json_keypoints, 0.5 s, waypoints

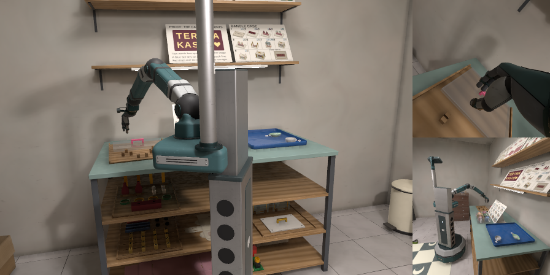R 664 -499 136, 12 -3 -99, 71 -70 11, 31, tips 15 24 125, 21 70 126, 4 70 125. Base. Camera -311 1035 466, 29 -93 -22, -96 -29 -3
{"arm": {"points": [649.1, -495.7, 254.9, 645.6, -481.3, 133.1, 682.1, -517.1, 138.7], "thumb": [14.9, 23.6, 124.5], "index": [21.1, 69.8, 125.8], "middle": [4.0, 70.2, 125.5]}, "base": [0.0, 0.0, 0.000]}

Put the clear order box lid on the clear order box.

{"arm": {"points": [655.5, -474.5, 260.4, 651.7, -462.0, 138.3, 688.1, -497.9, 144.4], "thumb": [15.0, 24.1, 124.7], "index": [21.2, 69.2, 125.3], "middle": [4.1, 70.4, 125.5]}, "base": [88.3, -8.3, -0.194]}
